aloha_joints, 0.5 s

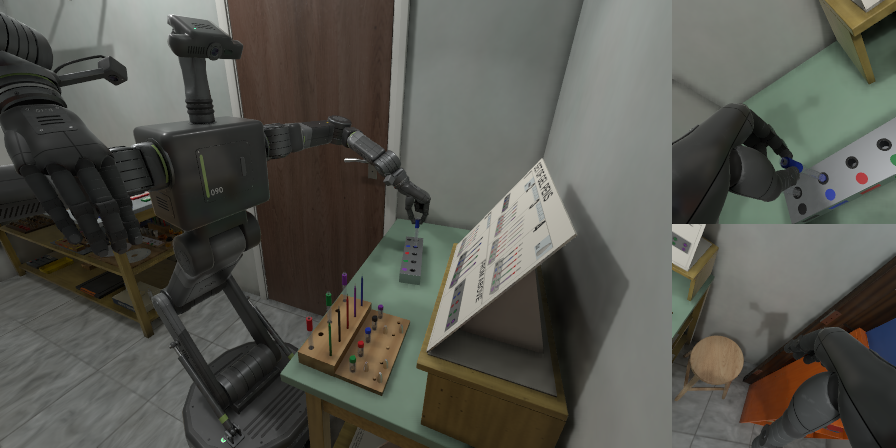R joints 108 79 -61 118 -90 99 -143, 369 -361 437, 0 0 -100, 100 0 0, 96, tips 15 -12 123, 21 106 124, 4 106 125, -13 107 122, -28 104 102. L joints 100 92 -113 114 47 -50 61, 415 485 140, 5 2 -100, -93 -36 -6, 1, tips 16 -35 124, 16 -58 125, 7 -45 62, -10 -43 56, -22 -42 51. Torso joints 295. Base. Camera 797 -464 589, -56 72 -42, 79 61 -2
[1.737, 1.613, -1.981, 1.996, 0.819, -0.879, 1.070, 0.01, 0.016, -0.035, 0.124, 0.016, -0.058, 0.125, 0.007, -0.045, 0.062, -0.010, -0.043, 0.056, -0.022, -0.042, 0.051, 1.879, 1.386, -1.065, 2.052, -1.566, 1.723, -2.491, 1.00, 0.015, -0.012, 0.123, 0.021, 0.106, 0.124, 0.004, 0.106, 0.125, -0.013, 0.107, 0.122, -0.028, 0.104, 0.102, 0.295, 0.000, 0.000, 0.000]

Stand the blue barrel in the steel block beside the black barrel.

[1.732, 1.598, -1.982, 1.982, 0.828, -0.884, 1.067, 0.04, 0.016, -0.032, 0.124, 0.016, -0.059, 0.125, 0.007, -0.045, 0.062, -0.010, -0.044, 0.055, -0.021, -0.042, 0.051, 1.878, 1.386, -1.065, 2.052, -1.566, 1.723, -2.491, 1.00, 0.015, -0.012, 0.123, 0.021, 0.106, 0.124, 0.004, 0.106, 0.125, -0.013, 0.107, 0.122, -0.028, 0.104, 0.102, 0.295, 0.000, 0.000, 0.000]
